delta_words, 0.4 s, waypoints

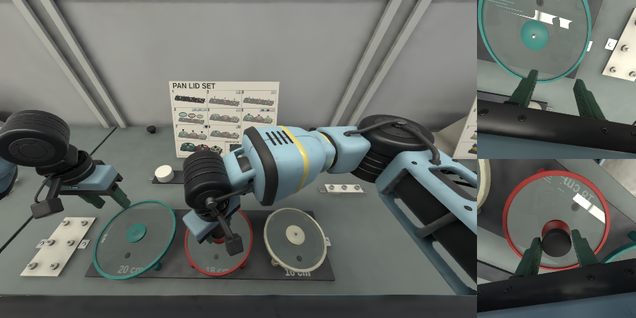R -51 410 150, -1 100 0, -71 0 -70, 46. L -321 368 200, 0 100 0, -100 0 1, 57. Base. Head 0 46. Camera 494, 0 72 70, 100 0 0

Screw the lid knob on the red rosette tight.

R right 0 ccw 3 close 4 L down 1 B500500500
